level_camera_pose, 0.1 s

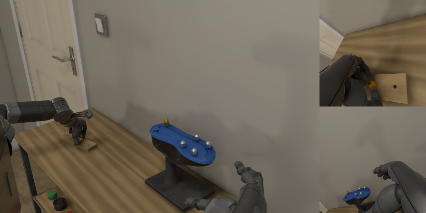R 81 428 561, -44 22 87, 84 -25 48, 96, tips 15 -12 123, 21 106 124, 4 106 125, -13 107 122, -28 104 102. L -365 771 1335, 0 100 -1, -16 -1 -99, 16, tips 17 -26 106, 17 -69 108, 6 -43 74, -9 -40 66, -21 -39 59. Base. Camera 785, -2 43 90, 100 6 0
R520607390456522587584475548096t500500500i500500500m500500500r500500500l500500500 L409693584500600499484499401016t500500500i500500500m500500500r500500500l500500500 B500500500

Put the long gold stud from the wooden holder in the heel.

L409694584500600499484499401016l500501499
